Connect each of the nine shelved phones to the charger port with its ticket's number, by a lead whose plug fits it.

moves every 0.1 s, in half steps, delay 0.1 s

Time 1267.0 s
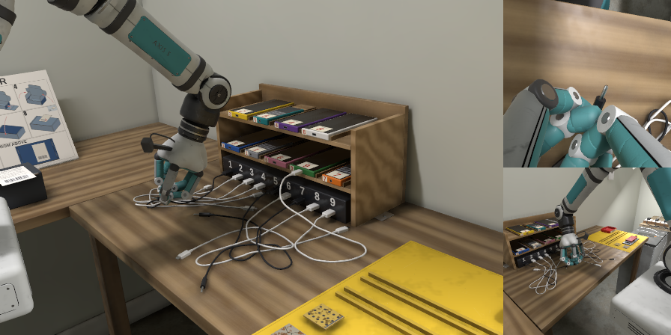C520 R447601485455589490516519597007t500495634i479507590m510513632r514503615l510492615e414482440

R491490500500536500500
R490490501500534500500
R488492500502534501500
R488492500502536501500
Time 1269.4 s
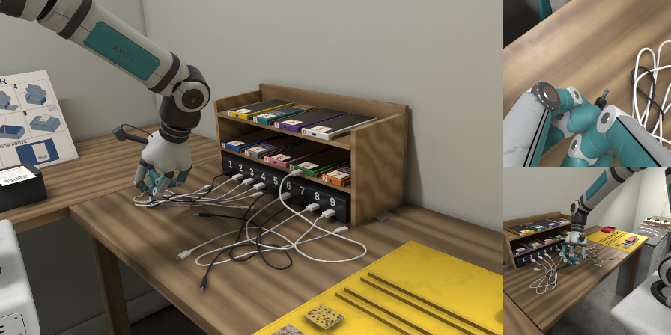C520 R442597488459589520573519566007t500496634i479507590m510514632r514503615l510492615e398487424

Rt500506496e484534489
Re484534489
Re485534489
Re487532490
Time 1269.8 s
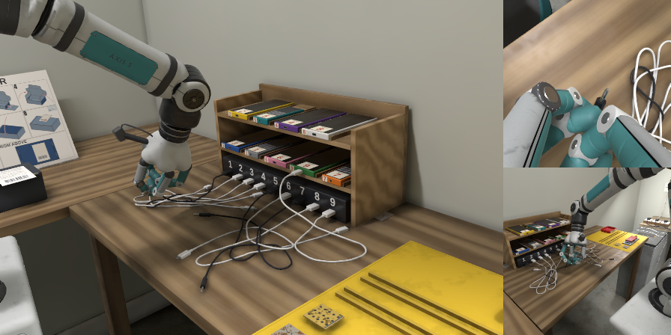C520 R442597488459589520573519566007t500496635i479507590m510514632r514503615l510492615e395492422

Re489528491
R499500497e492524493
Re494518494
hold
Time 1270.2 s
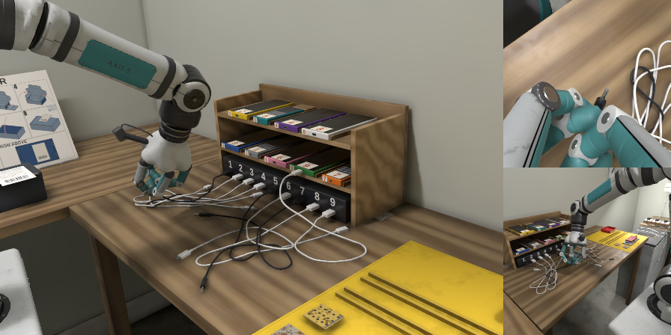C520 R442597488459589520573519566007t500497635i479507590m510514632r514503615l510492615e393499420

R501500498e497506498
hold
R499500497
hold
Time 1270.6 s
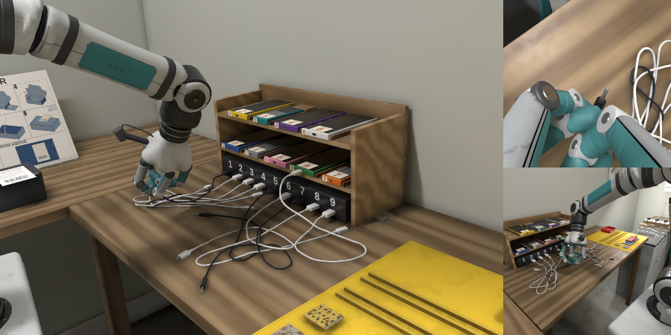C520 R442597488459589520573519566007t500496635i479507590m510514632r514503615l510492615e392501420

hold
hold
R502498501500508500500
R503496502500518500500t500506496
